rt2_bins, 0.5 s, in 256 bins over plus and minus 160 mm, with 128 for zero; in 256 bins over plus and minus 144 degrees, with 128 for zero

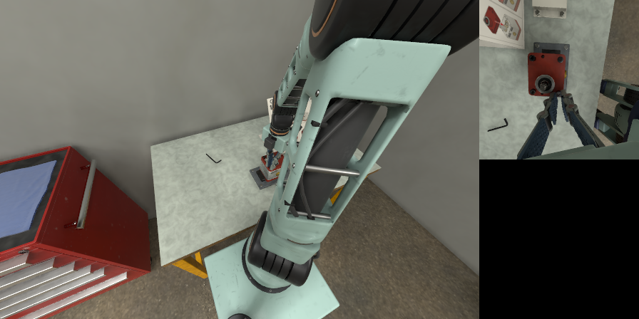R 324 -182 138, 0 0 -100, -95 -31 0, 11. Base. Camera -9 104 662, 59 -25 -76, -39 -92 0

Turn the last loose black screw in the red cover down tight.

0 125 124 128 128 128 182 208 128 128 128
